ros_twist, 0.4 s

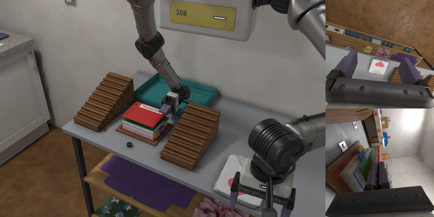R -77 -199 89, 99 -12 -7, 7 -1 100, 3. L 536 289 387, 0 0 -100, 0 -100 0, 94. Base. Camera 1016 275 943, -75 -33 -57, -40 92 0

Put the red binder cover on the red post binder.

right_twist: {linear: {x: -0.001, y: -0.007, z: 0.027}, angular: {x: 0.41, y: -0.12, z: -0.05}}
right_gripper: {position: 0.000}
left_twist: {linear: {x: 0.000, y: 0.000, z: 0.000}, angular: {x: 0.00, y: 0.00, z: 0.00}}
left_gripper: {position: 0.094}
cmd_vel: {linear: {x: 0.000, y: 0.000}, angular: {z: 0.000}}
